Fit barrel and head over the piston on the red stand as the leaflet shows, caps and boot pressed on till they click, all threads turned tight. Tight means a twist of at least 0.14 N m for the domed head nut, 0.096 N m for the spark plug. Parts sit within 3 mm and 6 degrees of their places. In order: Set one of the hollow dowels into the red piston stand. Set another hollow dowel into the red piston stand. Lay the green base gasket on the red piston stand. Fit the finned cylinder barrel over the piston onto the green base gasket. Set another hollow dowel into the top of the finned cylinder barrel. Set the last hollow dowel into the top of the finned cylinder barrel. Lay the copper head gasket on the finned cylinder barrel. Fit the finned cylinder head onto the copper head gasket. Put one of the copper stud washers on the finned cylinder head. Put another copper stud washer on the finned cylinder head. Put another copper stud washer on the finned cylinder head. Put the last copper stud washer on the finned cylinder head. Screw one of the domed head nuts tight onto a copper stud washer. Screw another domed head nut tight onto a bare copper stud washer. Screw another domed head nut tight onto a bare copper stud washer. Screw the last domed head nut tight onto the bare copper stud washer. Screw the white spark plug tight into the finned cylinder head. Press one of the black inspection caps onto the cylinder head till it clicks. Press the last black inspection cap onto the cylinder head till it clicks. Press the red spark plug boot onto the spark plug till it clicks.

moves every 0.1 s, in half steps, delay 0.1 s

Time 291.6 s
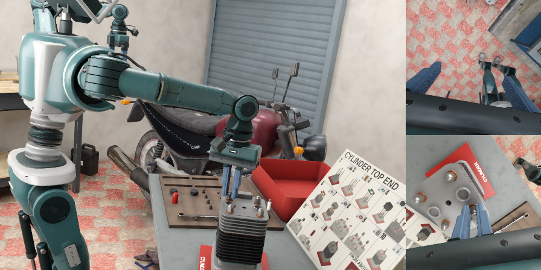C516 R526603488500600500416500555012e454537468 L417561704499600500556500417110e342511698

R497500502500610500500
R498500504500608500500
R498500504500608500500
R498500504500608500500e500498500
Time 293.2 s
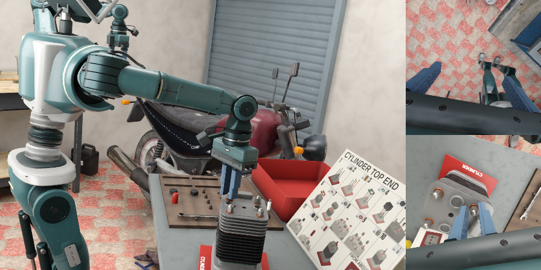C516 R526603488500600500425500566019e454537468 L417560704500600500556500417110e342511698

R503500498500390500500
R503500498500390500500e502510499
R504500499500398500500
R503500500500434500500
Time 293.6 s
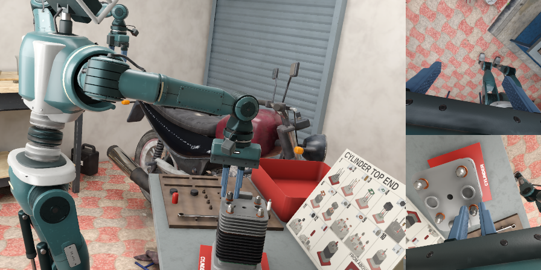C516 R527603488500600500400500490019e454538468 L417561704500600500556500417110e342511698

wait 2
R500500500500500500500
hold
R500500500500500500481
R500500500500504500500
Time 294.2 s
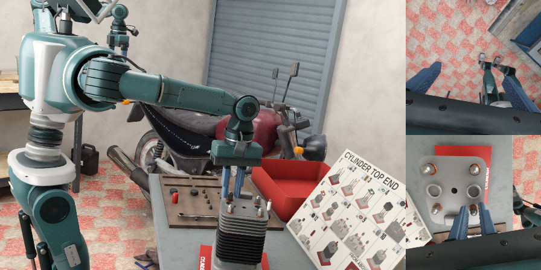C516 R527603488500600500402500480019e454538468 L417560704500600500556500417110e342511698

R498500501500514500500
R497500500500552500500
R496500501501590502500
R496500501500606500500e497498500
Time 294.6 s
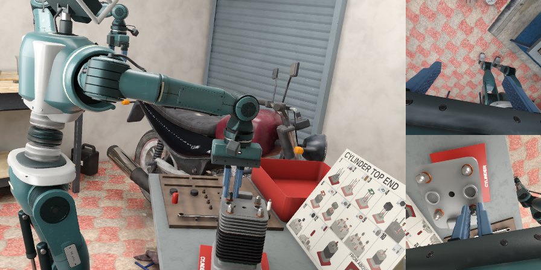C516 R527603488500600500401500517012e454537468 L417561704499600500556500417110e342511698

R496500501500608500500
R497500502500608500500
R497500502500608500500
R498500504500610500500e497498500
